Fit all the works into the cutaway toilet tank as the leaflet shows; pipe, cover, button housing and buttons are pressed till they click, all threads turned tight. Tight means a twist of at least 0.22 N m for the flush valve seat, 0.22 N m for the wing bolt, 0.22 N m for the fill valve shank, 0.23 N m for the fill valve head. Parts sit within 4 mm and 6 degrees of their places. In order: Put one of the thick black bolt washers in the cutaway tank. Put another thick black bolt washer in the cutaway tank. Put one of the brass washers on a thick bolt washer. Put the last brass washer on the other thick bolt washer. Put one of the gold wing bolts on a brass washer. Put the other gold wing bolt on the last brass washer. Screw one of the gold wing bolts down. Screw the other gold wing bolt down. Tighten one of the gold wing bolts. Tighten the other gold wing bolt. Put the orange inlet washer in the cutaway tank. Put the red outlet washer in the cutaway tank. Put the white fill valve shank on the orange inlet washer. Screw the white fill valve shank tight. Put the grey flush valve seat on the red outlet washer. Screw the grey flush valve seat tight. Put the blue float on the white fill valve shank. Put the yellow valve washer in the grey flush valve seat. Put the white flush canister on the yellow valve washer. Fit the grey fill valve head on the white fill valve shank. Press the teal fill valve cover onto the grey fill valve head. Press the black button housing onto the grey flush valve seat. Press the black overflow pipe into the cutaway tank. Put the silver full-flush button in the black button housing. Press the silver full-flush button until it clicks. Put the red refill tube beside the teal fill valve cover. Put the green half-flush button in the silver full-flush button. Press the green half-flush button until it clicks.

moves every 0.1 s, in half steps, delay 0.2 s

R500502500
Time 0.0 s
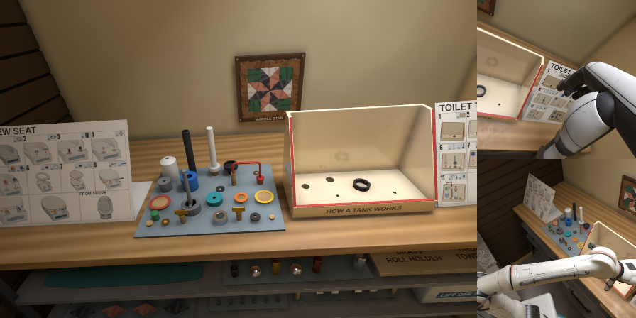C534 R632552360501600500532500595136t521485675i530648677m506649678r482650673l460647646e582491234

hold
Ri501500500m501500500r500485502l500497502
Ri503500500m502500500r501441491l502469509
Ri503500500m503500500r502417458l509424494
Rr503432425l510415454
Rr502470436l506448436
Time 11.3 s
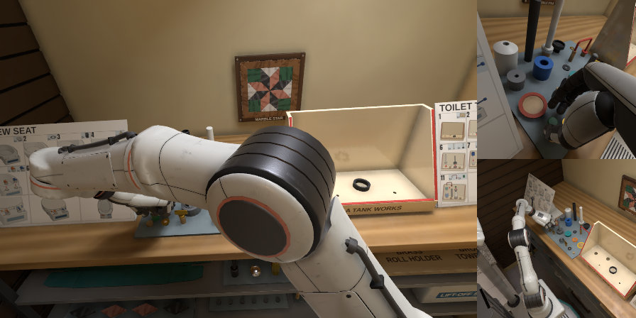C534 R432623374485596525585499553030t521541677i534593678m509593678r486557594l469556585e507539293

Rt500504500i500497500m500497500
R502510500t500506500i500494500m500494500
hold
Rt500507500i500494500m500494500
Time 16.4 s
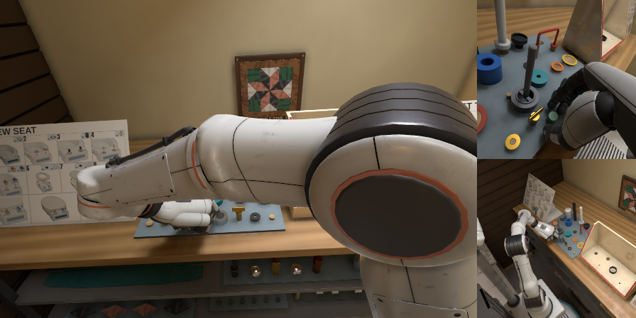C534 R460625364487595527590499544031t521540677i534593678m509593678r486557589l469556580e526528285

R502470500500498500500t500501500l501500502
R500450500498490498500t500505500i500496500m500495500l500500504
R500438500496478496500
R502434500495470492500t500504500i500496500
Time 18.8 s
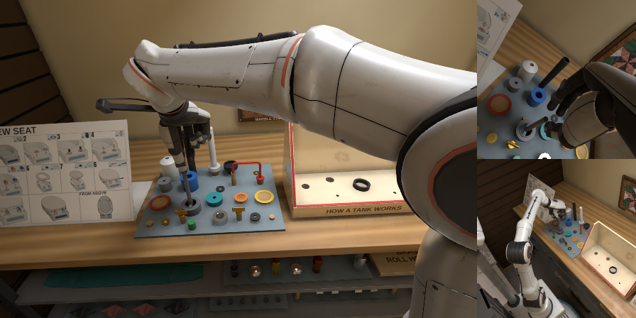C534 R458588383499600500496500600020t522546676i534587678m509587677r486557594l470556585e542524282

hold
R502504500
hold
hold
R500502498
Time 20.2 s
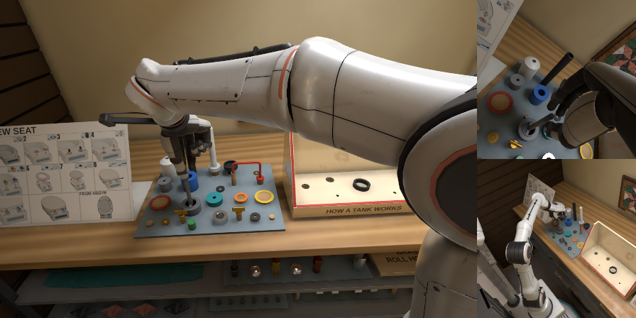C534 R458595383500600501497499600020t522545676i534587678m509587677r486557594l470556585e542524282

R502504500
Rt500501500i500498500m500498500
Rt500504500i500496500m500496500
hold
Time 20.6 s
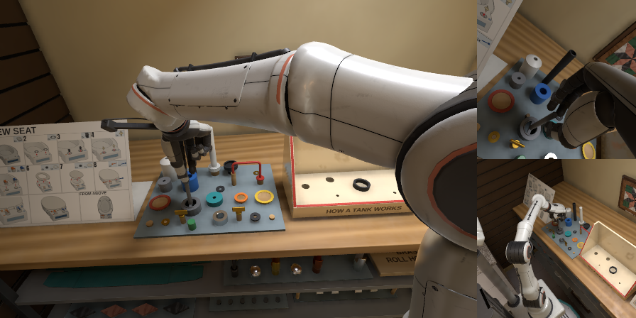C534 R458597383500600501497499600020t522546676i534587678m509587678r486557594l470556585e542524282

Ri500496500m500496500
Rt500503500i500496500m500496500
Ri500496500m500496500
Rt500503500i500496500m500496500
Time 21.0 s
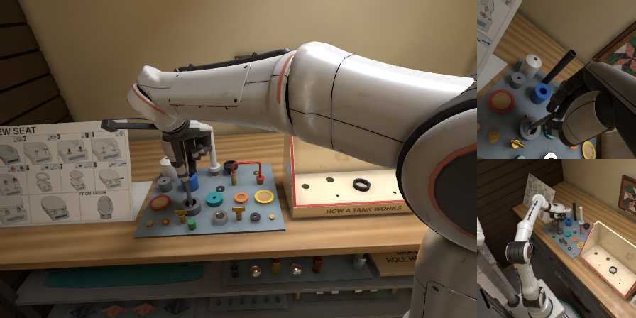C534 R458597383500600501497499600010t522550676i534582678m509581678r486557594l470556585e542524282

Rt500503500i500496500m500496500
Rt500499500i500501500m500496500
Ri500501500m500496500
Rt500504499i499497499m500500499r500500499l500500499
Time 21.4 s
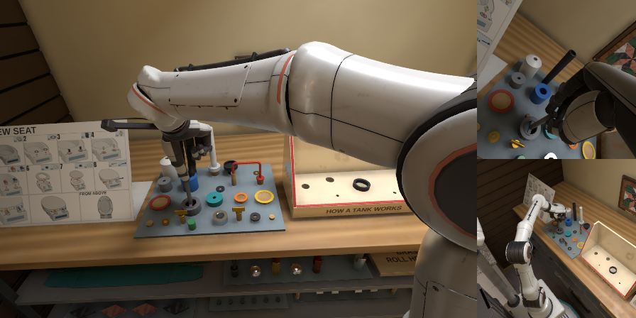C534 R458597383500600501497499600005t521551677i534579678m509576678r486557594l470556585e542524282

Rt501508498i499495499m500500499r500501496l500500497
Rt501511497i499494498m500499498r500500496l501500496
Ri499494498m500498499r500500496l501501496
Rt501508498r500500496l501501496
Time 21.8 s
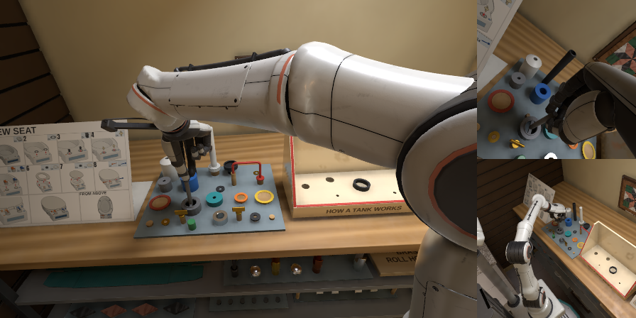C534 R458597383500600501497499600002t521553676i534579678m509575676r486557590l470556582e542524282

Rt502507498r500500496l501501497
Ri498493498r500501496l501501497
R502498500r499501496l500501497
R502486500
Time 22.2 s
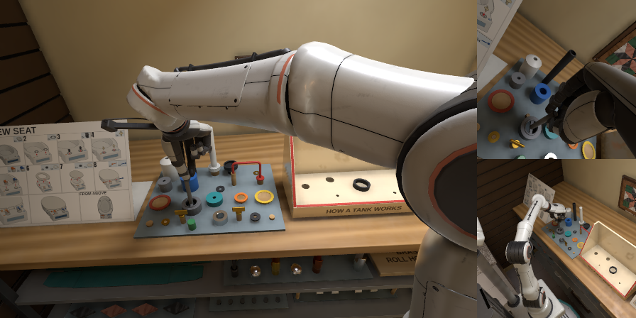C534 R458597383500600501497499600001t520554676i534579678m509573676r486558586l470557577e542524282

R506468501t503507498m500499500r499501496l500501497
R525454508500502500500
R549446516500504500500i499492497r500502498l500501498
R572454526500506500500
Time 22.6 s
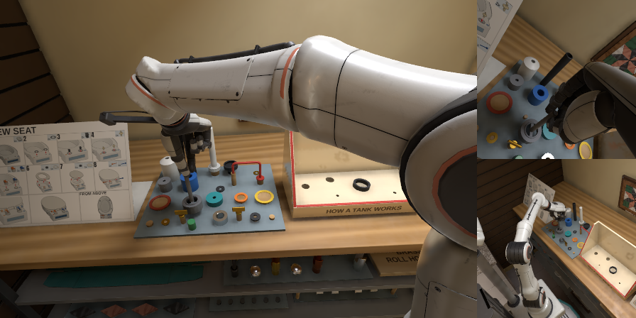C534 R460591384500600501497499600000t520554676i534579679m509573676r486559581l469559574e543524281

R585466531500508500500r500502499
R593484532500508500500
R597494530500508500500
R595504534500508500500
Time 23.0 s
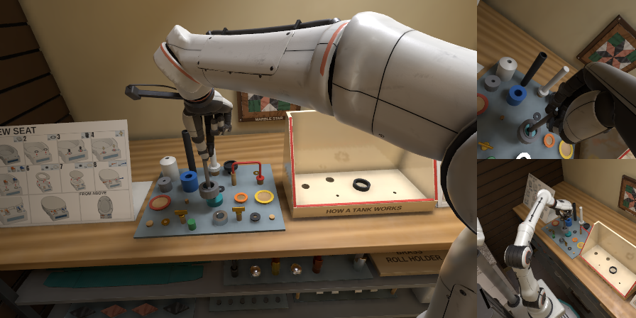C534 R477583390500600501502499600000t520554676i534579678m509572676r486560580l469559573e549523278

R590512541500506498500
R573528552500504498500
R553542560
R530548550
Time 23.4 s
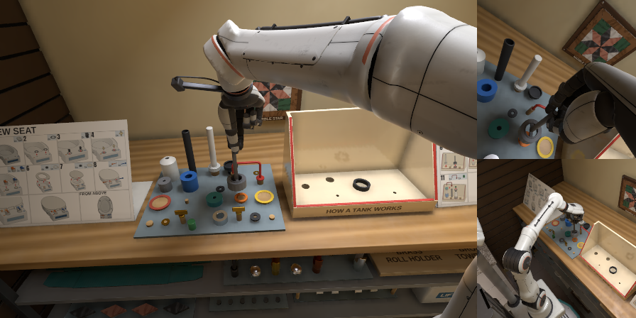C534 R496585399499600500507500600000t520554676i534579678m509572676r486561580l469559573e551522276

R513542533t504507498i498492497l500500499
R503526516
hold
R500502498
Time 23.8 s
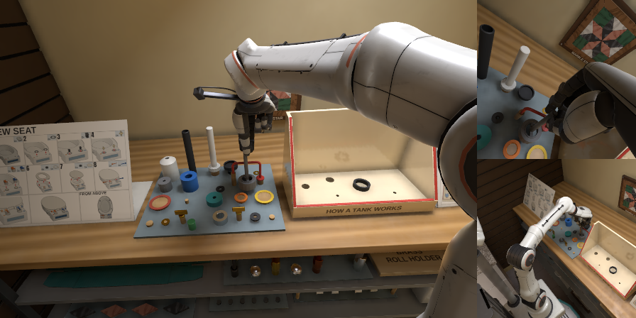C534 R500593407500600500507500600000t521554676i534579678m509572676r486561580l468559572e549523282

hold
hold
R500508500502500500500
R498516500502500498500
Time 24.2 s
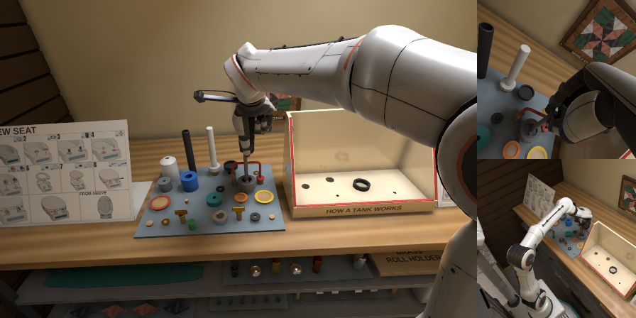C534 R500594407500600500507500600000t521554676i534579678m509572676r486561580l468559572e549523281

R498518500
R500514498
R502508498
Rt505507498
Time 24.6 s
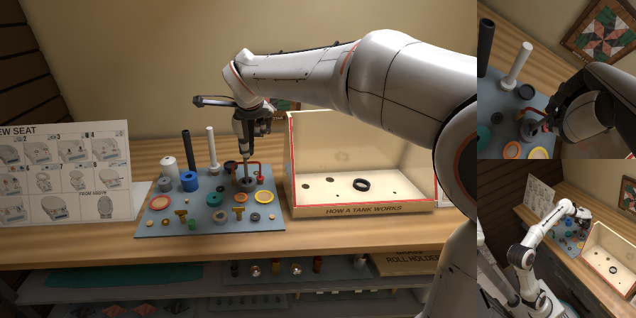C534 R500596407501600501507499600000t521554676i534579678m509572676r486561580l468559572e549523282

hold
hold
Rt502504499i499496499
Rt499500500i499500500
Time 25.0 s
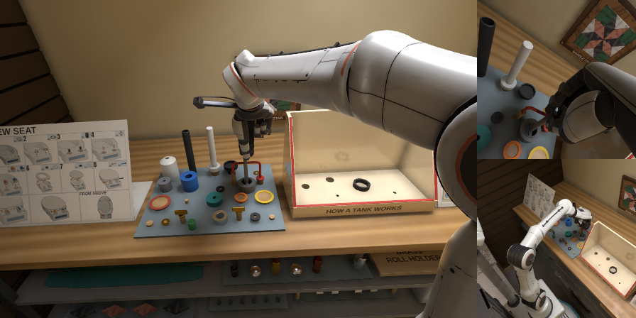C534 R500596407501600501507499600001t521554676i534579678m509572676r486561580l468559572e549523281

Rt500499500i500501500m500501500
Rt500498500i500502500m500502500
Rt501498500i500502500m500503500
Rt501497500i500503500m500504500
Rt501493500i500507500m500511501r500499502l501498504
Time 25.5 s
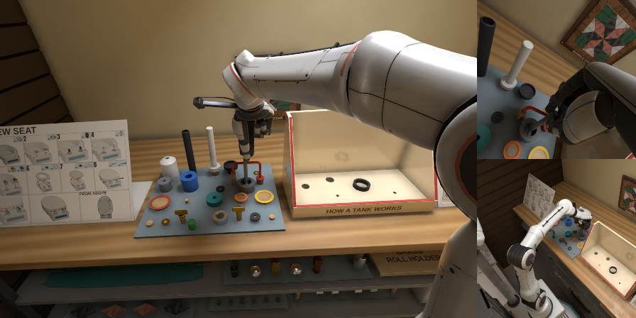C534 R500597407501600501507499600005t520551676i534581678m509574676r486561580l468559572e549523281

Rm500511502r500497509
Rt500495501r500499507l501497508
Rm500504501r500499504l500499505
R500492500r500500503l501499503
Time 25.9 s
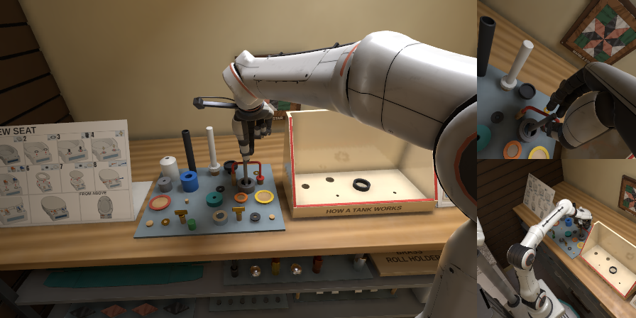C534 R500597407501600501507499600021t521544676i534588678m509586677r486558587l469557577e549523282

R500474500t500501500i499500500l501500502
R502462498500498500500t500502500r500500503l501500502
R504458498500492502500r500500503l501500502
R504468500498492502500r500500503l500500503
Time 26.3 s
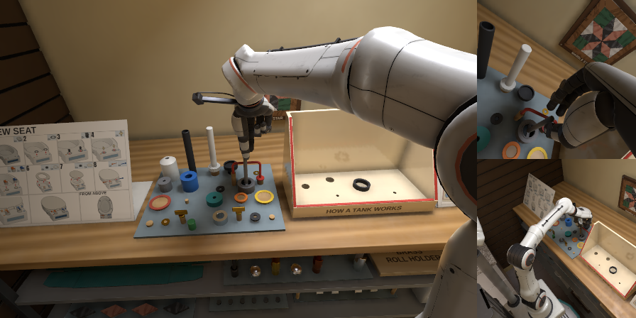C534 R500592407501600501506499600022t521544677i533588678m509588678r486558590l470556581e549523281

R502484500r500499502
R500500500500498500500r500499502l500500502
hold
hold
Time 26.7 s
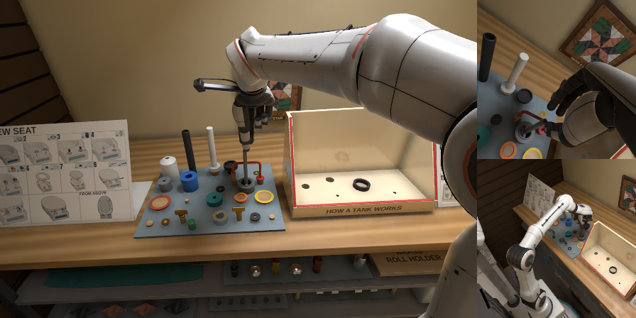C534 R500587407500600501502499600021t521545677i533588678m509588678r486557593l469556584e550523281

Rt500498500i500503500m500499500
Rt500486502i499518503m499489491
Rt500465503i495539503m499474466
Rt501454501i491549499m500476444
Rt500455496i491539495m501488448
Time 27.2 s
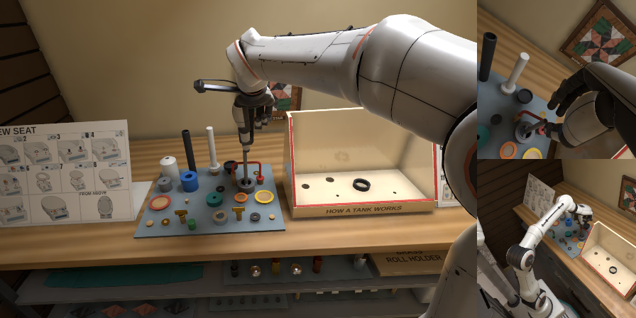C534 R500587407500600501502499600032t521536678i533600681m508579671r486557594l469556585e550523280

Ri493521495m501501466
Rm501502485
hold
hold
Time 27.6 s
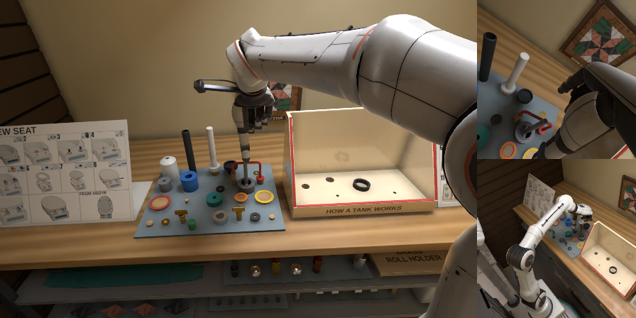C534 R500587407500600501502499600097t521486676i522647677m508562609r486557594l469556585e550523280

Rm500500499
Rt501500500
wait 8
R500502498t500510501i500488502
R498502498t500515501i500483502
R496504498500498500500t500515501i500484501
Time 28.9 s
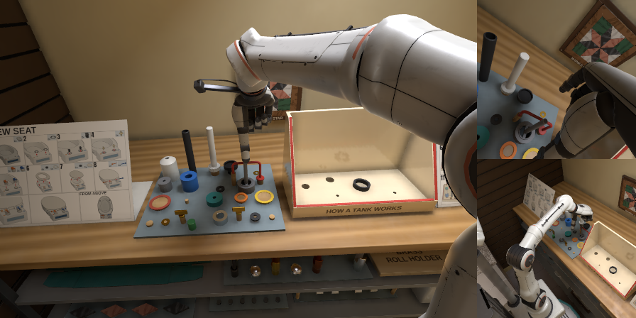C534 R500588407500600501502499600098t522485675i522648676m509562605r486557594l469556585e550523280

R494504500500498498500t500512500i500488500
R492506501500498498500t500513500i500488500
R492506499500498498500t500513500i500488500
R492508499502496498500t500512500i500488498
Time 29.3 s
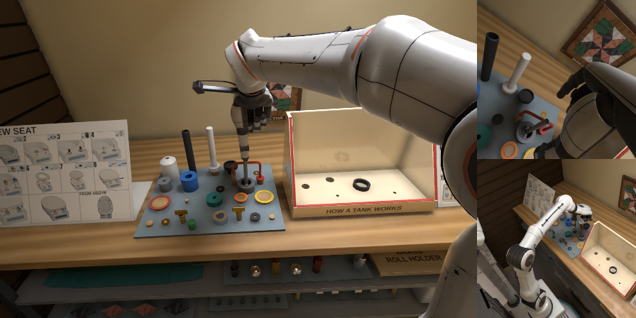C534 R499588407501600501501499600069t522504677i522626678m509562605r486557594l469556585e549523281

R492508499t500510498i500488490
R490508497502496498500t500509494i501488483
R490508497500496498500t500510486i502489482
R490510499500494498500t501508484i502490489
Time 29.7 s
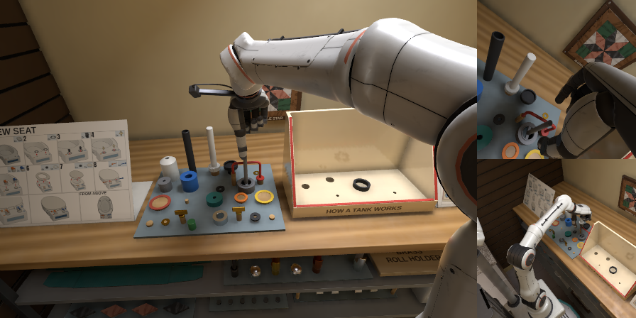C534 R497589407502600502499498600044t522520675i522608671m509562605r486557594l469556585e549523281

R490510499502494498500t500503492i502490496
R490512497502494498500t501505491i501494499
R488512497502494498500t501510494i500495500
R488512497502494496500t502511495i500498500
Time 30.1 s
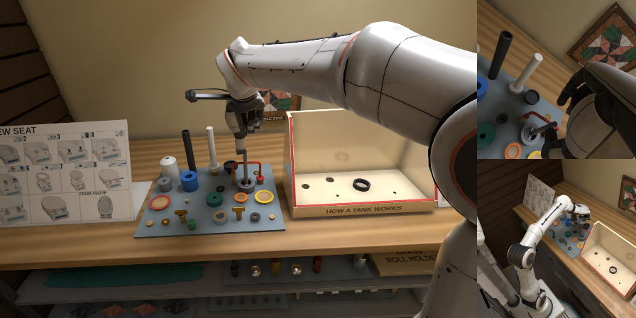C534 R494591407504600502495498600028t523529661i525594657m509562605r486557594l469556585e548523282

R488514497502494496500t500497502i500499500
R490514497502494496500t500499499i500497499m500500498r500500498l501500498
R490514497502492496500t500501499i500499500m499500500r499500500l501500500
R490514495502492496500t500503498m500500501
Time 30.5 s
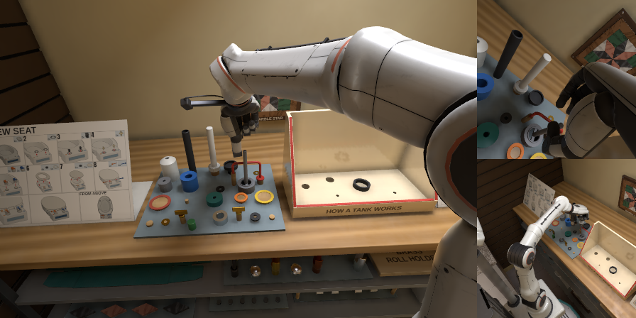C534 R492594406507600504490497599020t524535656i525592657m509562605r486557594l469556585e547523283

R490516495502492496500t500505499i500498499m500500499r500500499l500500499
R490516495502492496500t501503500i500501500m500500501r500500501l500500501
R490516497502492496500t500502500i500499500r501500500l501500500
R490518497502492496500t500503499i500497499m500500499r500500498l501500499
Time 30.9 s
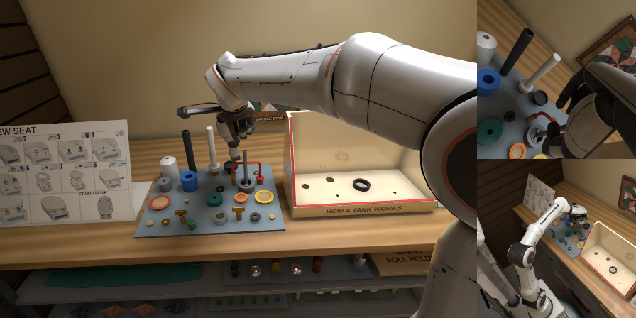C534 R489597405511599505484496599015t524540654i525590656m509562604r486557593l470556584e547523283

R490518495502490496500t501505499i501495498m500499495r500500496l501500496
R490518495502490496500t501501500i500501500m500500501r500500501l500500501
R490520495501490494500t500499501l500500502
R488522497501490494500m500501503
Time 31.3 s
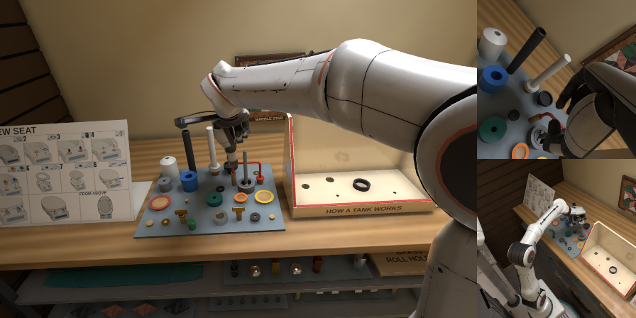C534 R487600405514599507477496597009t525544653i525587655m509561602r486557591l470556582e546524283

R488522495503488494500
R488524495503486494500
R488526497503486494500
R488528499503486492500
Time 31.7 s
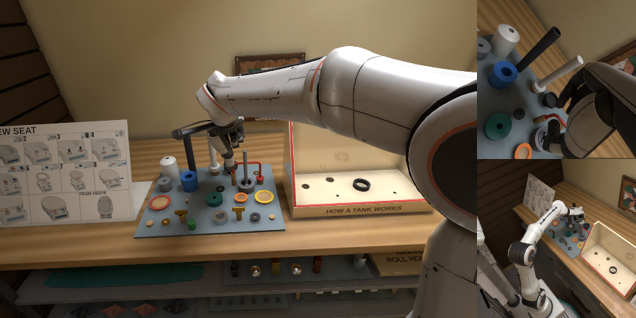C534 R484604404518598510468496595013t524542654i525591656m509562605r486557594l470556585e545524284

R486532499503484490500
R484536503503482490500
R484540505503480490500
R484548505505478490500
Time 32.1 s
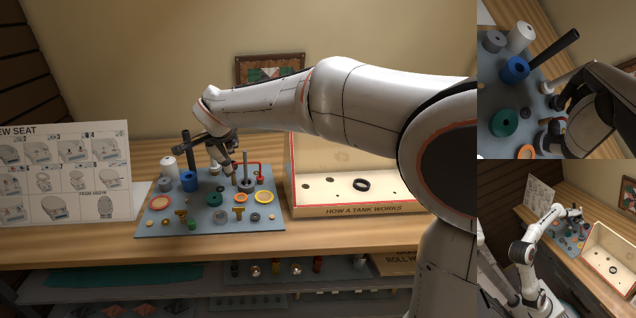C534 R481611404524596515457497590013t524542654i525591656m509562605r486557594l470556585e543524286

R485558507505478488500
R489560507505480488500
R494552504505482492500
R498532500
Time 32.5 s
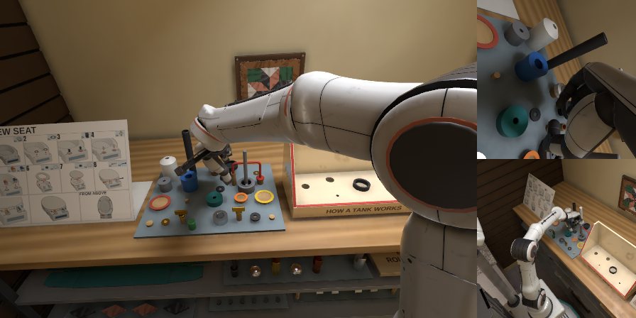C534 R478621407530593522443499582013t524542654i525591656m509562605r486557594l470556585e539526291

hold
R502500500500500500500
hold
hold
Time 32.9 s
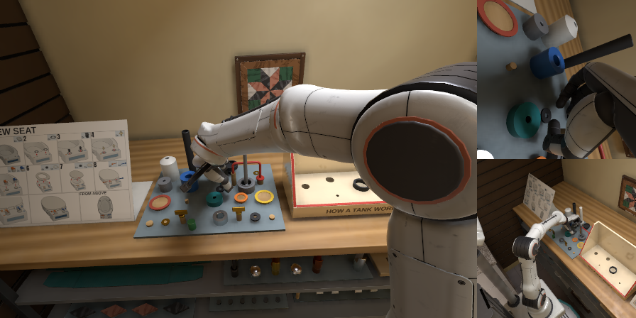C534 R477627407531591526438499578013t524542654i525591656m509562605r486557594l470556585e539526292

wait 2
R500500500
R500498500
hold
R502500500
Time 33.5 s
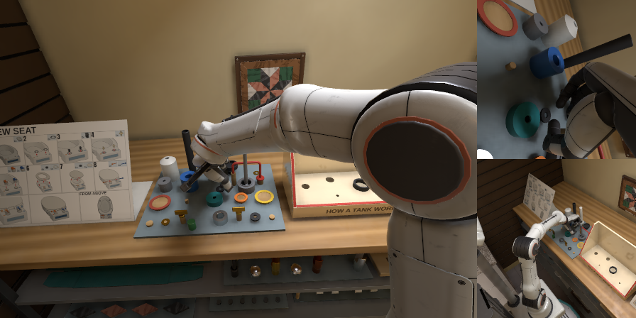C534 R477626407532591525438500578013t524542654i525591656m509562605r486557594l470556585e539526292

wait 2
R500516500
R498528500
R500530500
R500518498
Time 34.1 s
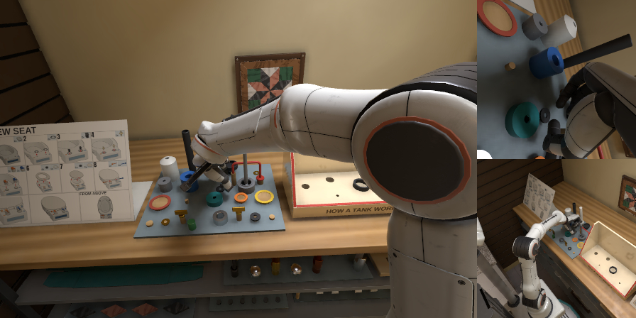C534 R477628408532591525438500579013t524542654i525591656m509562605r486557594l470556585e538527293

R502510498
hold
hold
Rt500507500i500496500
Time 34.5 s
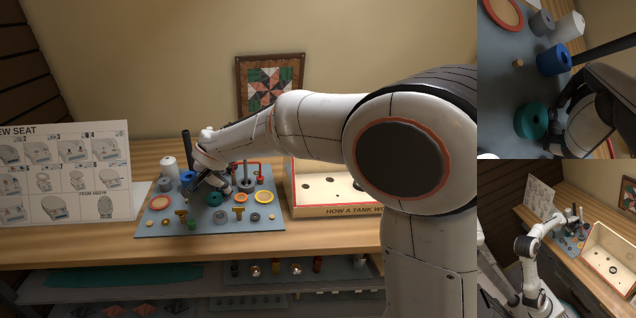C534 R477631407532591526438500578013t524542654i525591656m509562605r486557594l470556585e537527294

hold
Rt500505500i500495500
Rt500502500i500495500
Rt500498499i500498499
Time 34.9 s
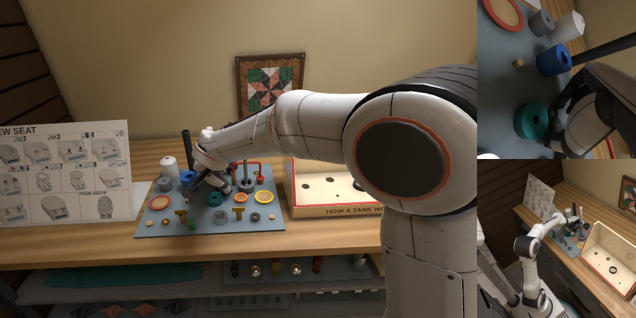C534 R477631407532591526438499578006t524547655i525589657m509562605r486557594l470556585e537527294

R502504500t501501498i501497498m500500496r500500496l500501497
Rl501500496
Rt500503499i500497499m500500495r500500496l501501496
Rm500500495r500500496l501501496
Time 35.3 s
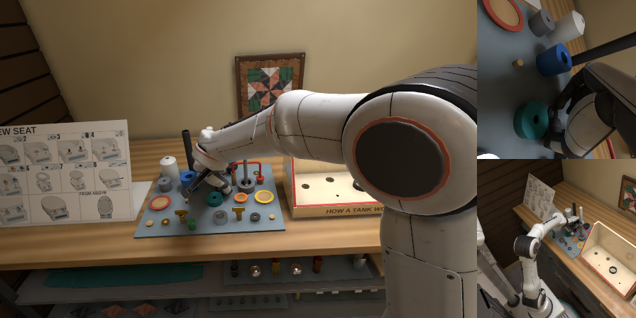C534 R477631408532591526438500578007t525546654i525588656m509562602r486557591l470556582e537527294

Rr500500496
Rm500500496r500501496l500501497
R502498500m500500496r500501496l500501497
R502490498
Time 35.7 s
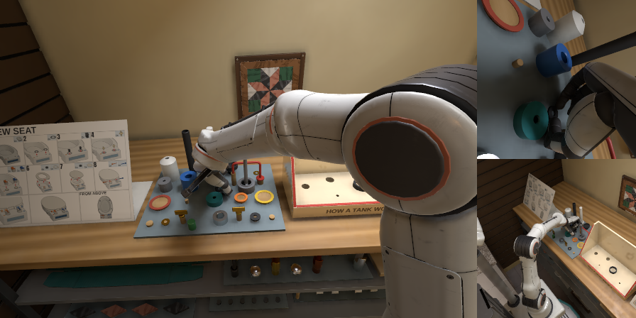C534 R477631408532591526438500578007t524546654i525588656m509562597r486557586l470557578e537527294

R502480498m500501497r499501497l500501498
R502476496500502500500t500502500i500498500m500501499r499502499
R509468485500506498500m500500501r499501501l500499501
R519452464500512498500m500500503r500500502l501499502
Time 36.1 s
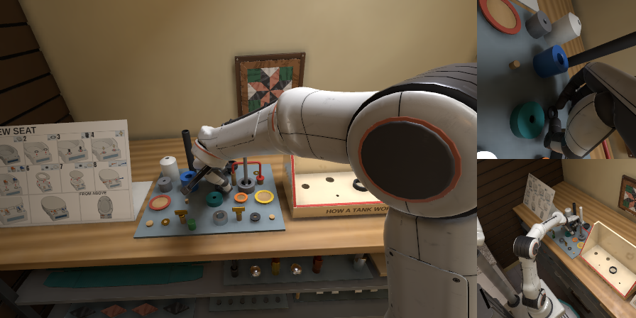C534 R477628407532591525438500579007t524546654i525588656m509563593r486559582l469559575e538526292

R534440445500520500500r500500502l501499502
R545438432500524500500
R556442429500528498500t501503499i501497499m500500501r500500501
R566446430498530498500
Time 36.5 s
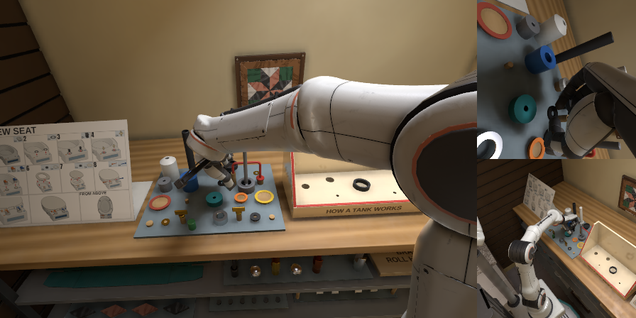C534 R484616396535591522449499586007t524546655i525588657m509563595r486559585l470557577e546523281

R575454434498534498500m500500499r500500499l500500499
R583462439498536496500t500504498i500496498m500500497r500501498l500501498
R590472446498536496500r500501497
R596476452496538496500m500500498
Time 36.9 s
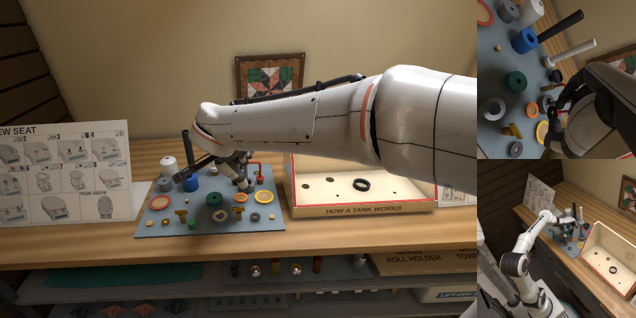C534 R500605382538591514471498596007t524547655i525588657m509563594r486559584l469558576e557522268

R601480458496540496500m500501498l501500499
R601486464498540496500
R604490469498538496500
R604494473498540496500
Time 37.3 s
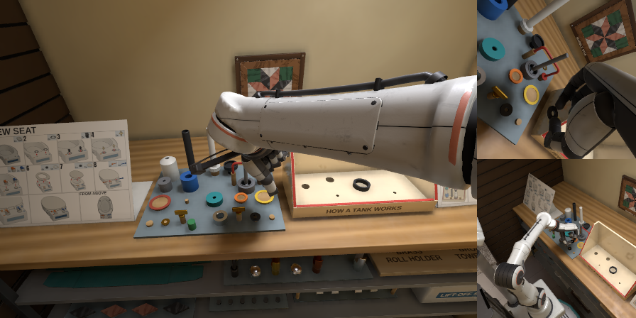C534 R521601372540592502499499600008t524547654i525588657m509564592r486560582l470558575e565524258

R605500485498540496500
R607508503498540496500
R608514519498538496500
R609522527500540494500
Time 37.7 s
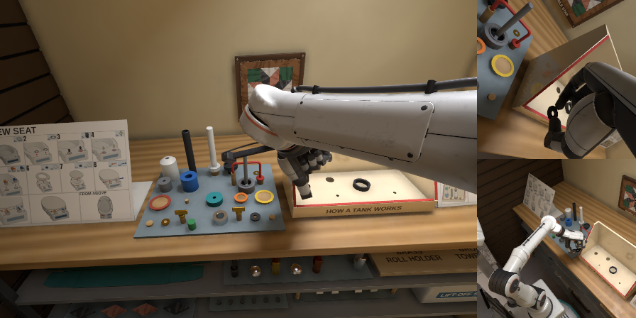C534 R543600368538592489527500596008t524547654i525588657m509564591r486560582l470558574e565525253

R609526533500540494500
R605528535500538496500
R609528535502536496500
R609530535502534496500
